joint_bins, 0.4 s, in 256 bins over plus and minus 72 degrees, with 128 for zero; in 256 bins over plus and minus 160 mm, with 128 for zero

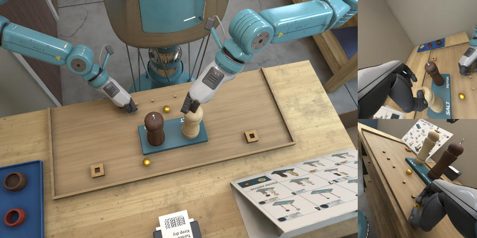R joints 40 72 -87 132 11 -34 66, 298 -191 8, -8 19 -98, 88 48 2, 6, tips 18 31 107, 18 59 109, 6 43 74. L joints 85 28 -80 110 69 -62 38, 440 -20 220, -13 -11 -99, -66 75 0, 16, tips 17 -25 106, 17 -68 107, 6 -43 72. Torso joints 342. Base. Camera 734 -155 819, -39 13 -91, 24 97 4

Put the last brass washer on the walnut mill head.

129 129 128 130 130 127 127 5 128 130 127 128 127 127 128 128 124 120 126 117 142 113 133 123 42 128 128 128 128 128 128 128 128 128 128 128 128 128
